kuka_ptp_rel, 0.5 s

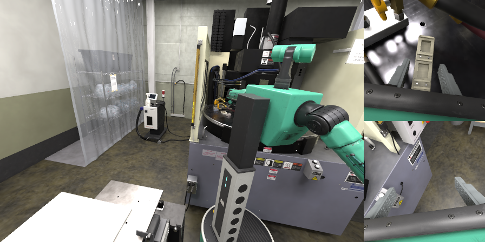R joints 25 43 -20 127 -144 82 34, 589 -260 1128, 70 17 -69, 16 -98 -8, 110. L joints 56 77 -69 36 -128 65 82, 365 1030 1051, -25 64 -73, 94 35 -1, 54. Torso joints 784. Base. Camera -696 -698 1544, 24 91 -35, 97 -24 5

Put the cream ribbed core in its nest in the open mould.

L: PTP_REL {A1 0.00, A2 -1.63, A3 0.27, A4 -2.96, A5 0.60, A6 -0.41, A7 -0.82}
